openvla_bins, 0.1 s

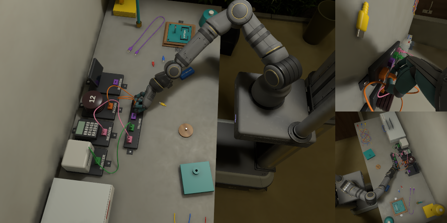R -140 -29 1135, -84 17 52, -9 90 -43, 3, tips 12 28 89, 15 50 91, 5 37 53. Base. Camera 1047, 4 -44 -90

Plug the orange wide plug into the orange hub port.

128 127 127 128 128 128 0 125 119 133 126 137 134 128 128 128 128 128 128
